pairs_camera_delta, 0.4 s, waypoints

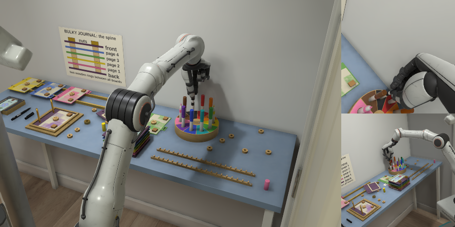R 91 -91 1429, 10 83 54, 15 -55 82, 3, tips 20 53 176, 33 74 178, 9 82 178, -15 61 79, -31 59 72. Base. Camera 811, 0 -86 -52

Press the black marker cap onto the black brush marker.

position x=-1 y=+9 z=+6 rotation rx=-0.1 ry=+0.1 rz=-0.2 grip=-3 thumb thumb_x=-1 thumb_y=+9 thumb_z=-3 index index_x=-1 index_y=-3 index_z=-1 middle middle_x=+0 middle_y=-6 middle_z=-3 ring ring_x=+0 ring_y=+1 ring_z=+0 little little_x=+1 little_y=-1 little_z=+1 | base forward=+0 left=+0 turn_left=+0.0
